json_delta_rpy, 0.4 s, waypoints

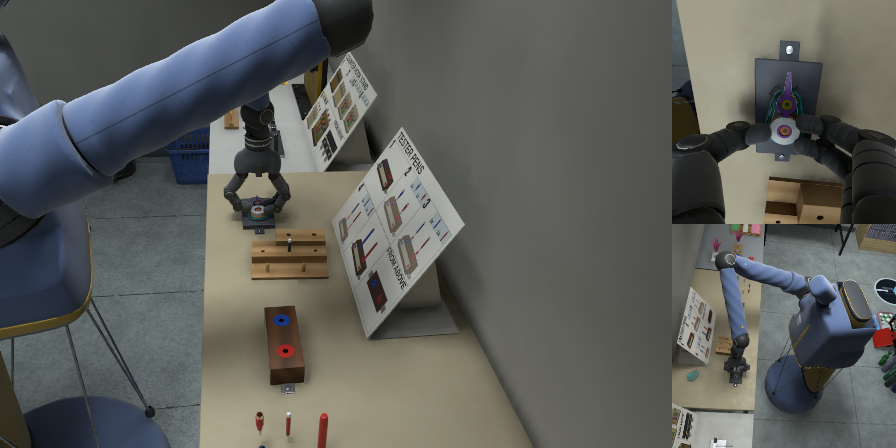R 565 127 28, 0 0 -100, 98 -20 0, 26, tips 0 -26 159, 15 23 160, -15 23 160. Base. Camera 254 -1064 797, 34 77 -55, 93 -36 7

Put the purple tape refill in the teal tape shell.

{"arm": {"position": {"x": 0.1, "y": 0.0, "z": -2.8}, "grip": 0.08, "thumb": {"thumb_x": 0.0, "thumb_y": 6.0, "thumb_z": -2.7}, "index": {"index_x": 0.0, "index_y": -4.1, "index_z": -1.9}, "middle": {"middle_x": 0.0, "middle_y": -5.1, "middle_z": -2.2}}}
